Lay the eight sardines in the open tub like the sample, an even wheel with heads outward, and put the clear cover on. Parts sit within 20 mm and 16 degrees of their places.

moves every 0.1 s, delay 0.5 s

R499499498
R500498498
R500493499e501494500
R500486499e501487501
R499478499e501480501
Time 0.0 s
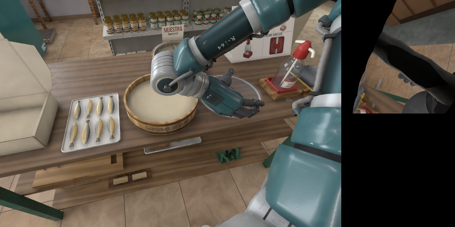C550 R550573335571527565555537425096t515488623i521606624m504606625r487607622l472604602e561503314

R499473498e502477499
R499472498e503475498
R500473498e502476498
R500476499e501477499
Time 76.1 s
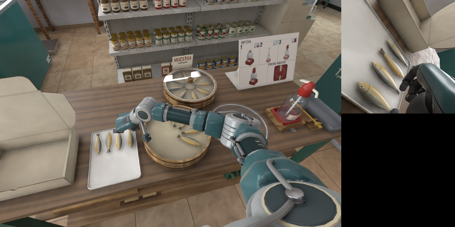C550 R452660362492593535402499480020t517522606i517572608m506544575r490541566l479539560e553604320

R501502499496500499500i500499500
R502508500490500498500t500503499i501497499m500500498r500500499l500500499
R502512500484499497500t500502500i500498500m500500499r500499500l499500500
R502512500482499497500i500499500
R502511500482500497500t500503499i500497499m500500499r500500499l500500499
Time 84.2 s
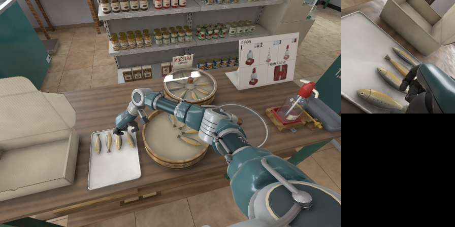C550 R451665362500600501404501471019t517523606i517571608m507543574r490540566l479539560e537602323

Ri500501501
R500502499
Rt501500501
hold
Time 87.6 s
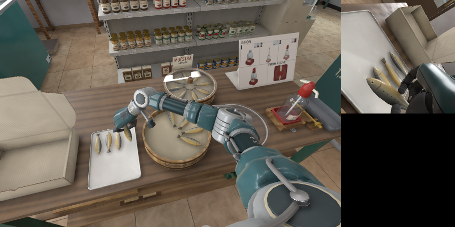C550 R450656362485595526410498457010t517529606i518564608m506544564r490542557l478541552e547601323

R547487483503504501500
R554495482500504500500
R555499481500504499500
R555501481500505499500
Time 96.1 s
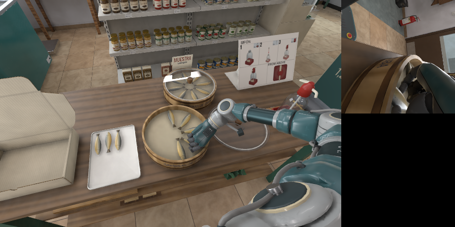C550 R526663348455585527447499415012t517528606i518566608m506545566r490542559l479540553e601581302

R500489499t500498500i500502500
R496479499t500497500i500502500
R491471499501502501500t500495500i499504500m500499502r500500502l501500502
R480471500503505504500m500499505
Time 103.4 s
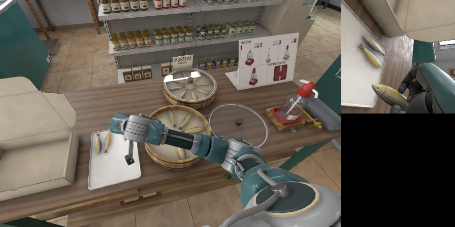C550 R458643353510580559402498520012t518528607i517565608m506545565r490542558l478541553e555618307

R547508486494512501500
R533516490494510502500
R516527494495507502500m500501500l500500499
R503533496t499505498i501494497
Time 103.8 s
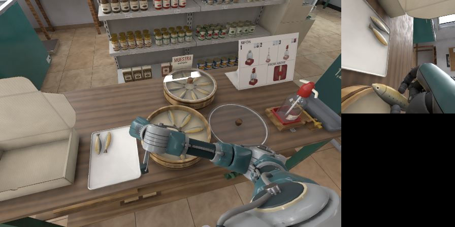C550 R479643347521581555407499538011t518528606i517565608m506545563r490543556l478542551e569618300

R498531496t499503499i501496498
R498525495t499502499m500499502r500499501l501500501
R499520496m500499503r500499502l501499502
R499515497r500499502l501499503e500502498
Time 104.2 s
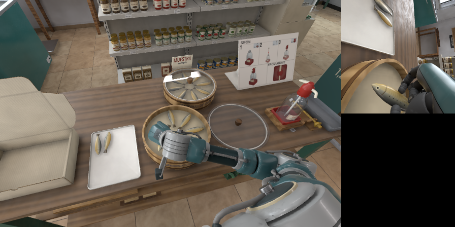C550 R495648343527585546414499551011t518528606i517565608m506545563r490543556l478542551e583614293

R498511497m500500502r500499502
R498506497t500503498
Rt501504498i501494498
Rm500500499r500500499l500500499
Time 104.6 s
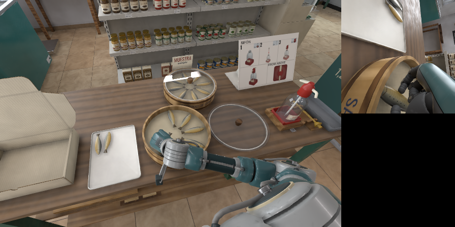C550 R496659342527585544415500553012t517528607i518565608m506545564r490543557l478541551e584617288

Rt502505498i501493497m500500498r500501498l500501498
Rm500500497
Rt502504499i501495498m500500499r500500499
R499499498t500501500i500499500m500500501r500499501l500499501
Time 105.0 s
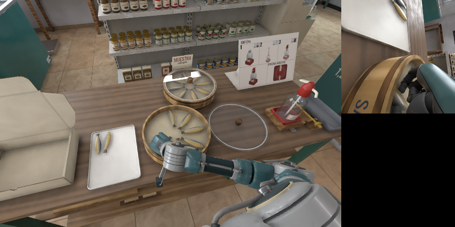C550 R495663341527585544415500553012t516528607i518566608m506544566r490542559l479540554e583618287

R499495499t500499500i500501500m500500502
R499488499t500498500i500502500
R497480500501500499500t500497500i500503500
R491471502503498498500t500496500i499505500m500499504r500499503l500500502
R480469504506495497500t501497500m500500506r500498503l500500503
R466478506509491495500i500502499m500500506r500498504
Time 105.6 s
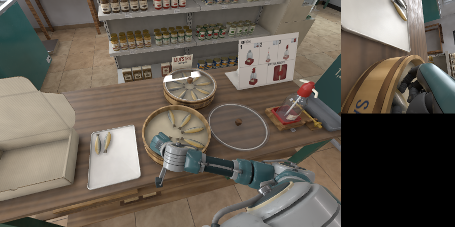C550 R495663341527585544415500553012t516528607i518566608m506544564r490542557l478541552e583618287

R455489509510487495500t501499500m500500504r500499503
R448496511507485496500l500500502
R446499512504484498500m500500501r500500502
R444500512501484500500m500500501
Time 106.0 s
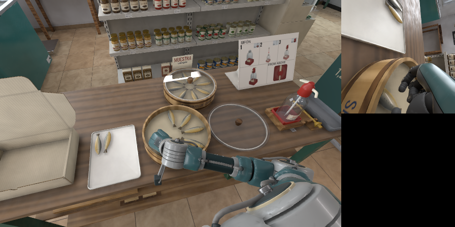C550 R494656342528585545415500552017t515524607i517570609m506544567r490541559l478540553e582617290

R444500512500484501500r500501502l501499502
R444499512500484501500l501499502
R445500512500484501500e464491522
R445500512499484501500
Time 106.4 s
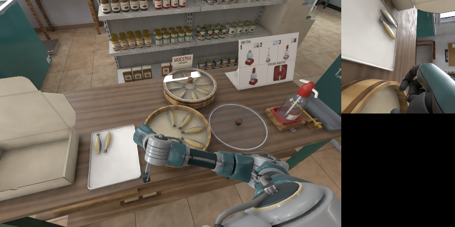C550 R478649346525577559407501538020t516522607i517571608m506544573r490539563l478540556e569621296

R446503512497484501500
R449510511494484501500
R458518509492486500500
R475527505494491500500
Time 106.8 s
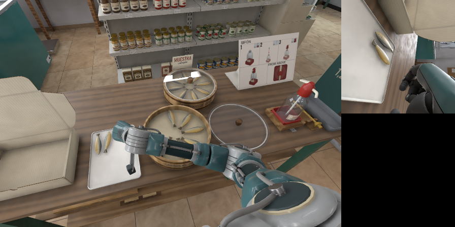C550 R455649352512576564401501517020t516522607i517571608m506544574r490540566l479539559e553621304

R491529501497496501500
R500520498
hold
hold
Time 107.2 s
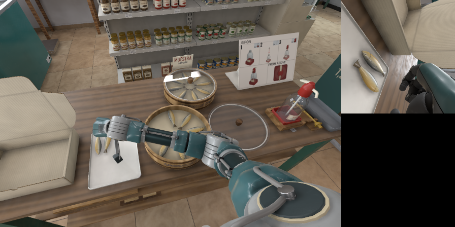C550 R433651357498578562400501495020t516522607i517571608m506544574r490540566l479539559e538616312

hold
hold
R500508499499504500500
R499515498497509501500
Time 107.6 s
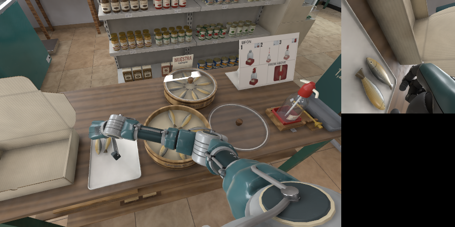C550 R426661358493582557401501487020t516522607i517571608m506544574r490540566l479539559e532615312

R499520497496512502500
R499518498497512503500
R500517499498509502500
R501513499
R506508499
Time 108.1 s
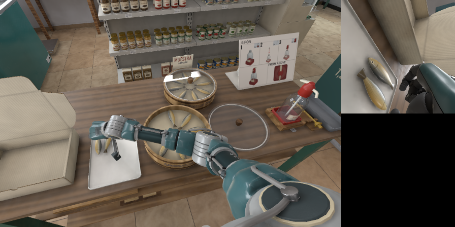C550 R426662358493582557401500489020t516522607i517571608m506544574r490540566l479539559e532616312

R510505498
R508504498
R502505499
R498504499
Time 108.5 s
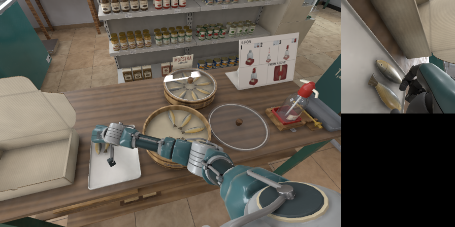C550 R427670358499585553400497504020t516522607i517571608m506544574r490540566l479539559e528621306

hold
hold
Ri499500500
Rt501500500
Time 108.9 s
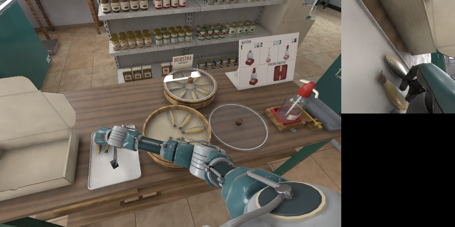C550 R429673358500585553400497505020t516522607i517572608m506544574r490540566l479539559e531622305

Rt502505500i501495500
R500501499500500499500
R500500499
Rt501500500i500500501
Ri500498500
Rt500502499i500496499m500500497r500500497l500500498
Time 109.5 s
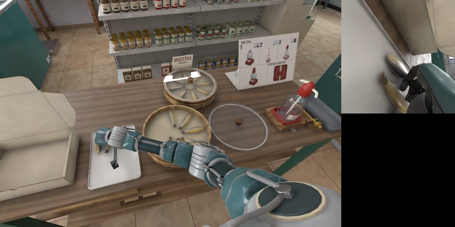C550 R429674358500585553400497505019t516523606i517571607m506544574r490540566l479539559e530622305

Rt500504499i501495498l501500497
Rm500500497r500500497
Rt501506498i501494498m500500497r500500497l501501498
Rm500500497l500500498
